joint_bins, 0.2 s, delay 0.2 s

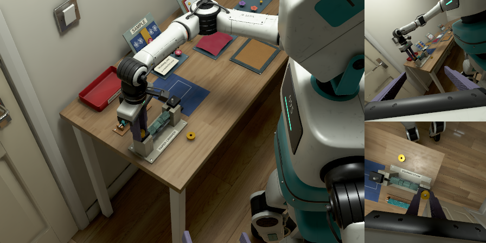R joints 84 27 -84 82 -96 92 -102, 525 -130 935, 0 0 -100, 41 91 0, 27. L joints -18 44 40 123 121 -91 106, 317 251 1059, 23 -90 -37, -95 -12 -30, 128. Torso joints 389. Base. Camera 384 616 1956, 1 -61 -79, -100 -2 0

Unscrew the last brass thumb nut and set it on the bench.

129 128 126 128 129 127 62 18 128 128 128 128 128 128 128 255 128 128 128 128
